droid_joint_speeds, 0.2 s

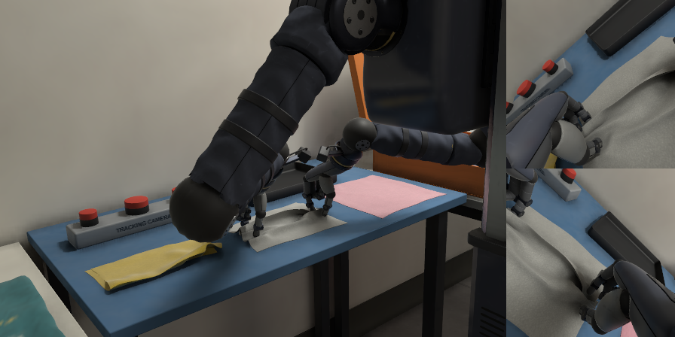R joints 16 19 -63 115 -7 -83 56, 390 -1 14, 1 0 -100, 98 18 1, 8, tips 16 31 123, 16 65 124, 7 44 72, -10 40 63, -21 39 57. L joints 2 44 -43 126 1 -74 61, 389 193 14, 0 0 -100, -100 -6 0, 9, tips 15 -29 123, 16 -63 124, 6 -43 71, -10 -40 64, -21 -39 58. Torso joints 753. Base. Camera -507 734 441, 82 -51 -26, -54 -84 -6

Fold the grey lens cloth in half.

[0.00, 0.00, 0.00, 0.01, 0.00, 0.00, 0.00, 0.75, -0.002, -0.021, 0.004, -0.002, 0.015, 0.002, 0.000, -0.003, 0.006, 0.000, -0.001, 0.007, -0.001, 0.000, 0.008, 0.00, 0.00, 0.00, 0.01, 0.00, 0.00, 0.00, 0.76, 0.002, 0.014, 0.000, 0.001, -0.018, 0.002, 0.000, 0.000, 0.008, 0.000, 0.001, 0.005, -0.001, -0.002, 0.005, 0.000, 0.000, 0.000, 0.00]
